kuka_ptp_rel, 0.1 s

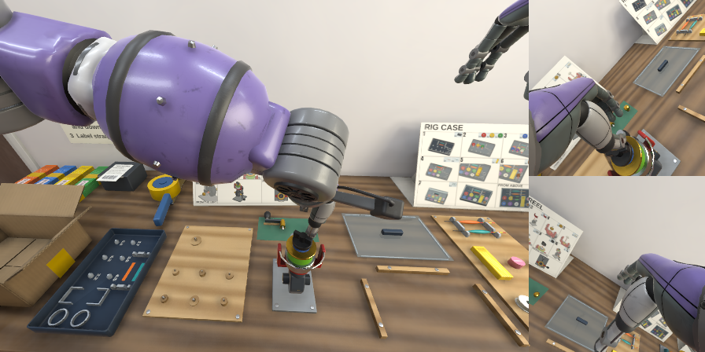R joints 138 58 -65 87 -100 100 -153, 531 -325 458, 0 0 -100, 100 0 0, 96, tips 15 -12 123, 21 106 124, 4 106 125, -13 107 122. L joints 143 16 -106 118 69 -66 89, 445 -78 225, 1 0 -100, -93 37 0, 28, tips 12 -29 123, 23 -72 125, 7 -72 125, -10 -40 66. Torso joints 415. Base. Head 3 34. Camera 181 4 514, 82 4 -57, 5 -100 0

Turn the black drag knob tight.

L: PTP_REL {A1 0.43, A2 0.76, A3 -0.25, A4 1.43, A5 -0.19, A6 -0.68, A7 1.48}
L: GRIP(31.8)
L: SET_thumb({thumb_x 1.1, thumb_y 1.1, thumb_z 0.0})
